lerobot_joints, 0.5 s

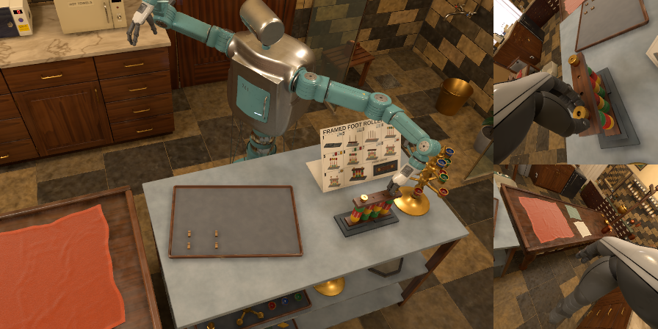R joints 122 58 -54 93 84 -115 31, 445 -363 1315, 0 0 -100, 100 0 0, 96, tips 15 -12 123, 21 106 124, 4 106 125. L joints 100 114 -87 50 114 -85 -74, 141 765 996, -13 3 -99, -98 16 13, 21, tips 16 -28 125, 25 -64 126, 6 -64 125. Torso joints 291. Base. Camera 1384 906 2281, -54 -39 -75, -64 76 7
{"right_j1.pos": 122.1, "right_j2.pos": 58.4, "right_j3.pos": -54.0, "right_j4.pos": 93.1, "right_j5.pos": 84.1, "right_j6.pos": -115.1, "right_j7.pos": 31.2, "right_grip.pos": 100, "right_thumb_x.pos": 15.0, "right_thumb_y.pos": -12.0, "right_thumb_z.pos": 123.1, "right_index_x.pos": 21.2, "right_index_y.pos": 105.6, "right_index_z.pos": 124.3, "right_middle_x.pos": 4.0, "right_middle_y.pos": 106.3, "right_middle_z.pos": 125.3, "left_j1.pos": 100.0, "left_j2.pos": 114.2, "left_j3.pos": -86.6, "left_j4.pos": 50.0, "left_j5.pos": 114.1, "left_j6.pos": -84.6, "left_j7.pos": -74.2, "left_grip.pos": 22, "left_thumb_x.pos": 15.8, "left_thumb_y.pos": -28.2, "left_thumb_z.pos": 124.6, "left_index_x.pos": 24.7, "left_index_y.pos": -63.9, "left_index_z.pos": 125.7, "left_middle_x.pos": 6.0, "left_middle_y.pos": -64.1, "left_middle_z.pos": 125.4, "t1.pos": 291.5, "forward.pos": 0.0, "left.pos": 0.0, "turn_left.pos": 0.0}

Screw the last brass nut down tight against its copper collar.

{"right_j1.pos": 122.1, "right_j2.pos": 58.4, "right_j3.pos": -54.0, "right_j4.pos": 93.1, "right_j5.pos": 84.1, "right_j6.pos": -115.2, "right_j7.pos": 31.3, "right_grip.pos": 100, "right_thumb_x.pos": 15.0, "right_thumb_y.pos": -12.0, "right_thumb_z.pos": 123.1, "right_index_x.pos": 21.2, "right_index_y.pos": 105.6, "right_index_z.pos": 124.3, "right_middle_x.pos": 4.0, "right_middle_y.pos": 106.3, "right_middle_z.pos": 125.3, "left_j1.pos": 99.4, "left_j2.pos": 106.5, "left_j3.pos": -85.4, "left_j4.pos": 36.1, "left_j5.pos": 114.0, "left_j6.pos": -95.2, "left_j7.pos": -93.7, "left_grip.pos": 20, "left_thumb_x.pos": 15.0, "left_thumb_y.pos": -27.9, "left_thumb_z.pos": 124.7, "left_index_x.pos": 24.5, "left_index_y.pos": -64.0, "left_index_z.pos": 125.7, "left_middle_x.pos": 6.0, "left_middle_y.pos": -64.4, "left_middle_z.pos": 125.5, "t1.pos": 291.5, "forward.pos": 0.0, "left.pos": 0.0, "turn_left.pos": 0.0}
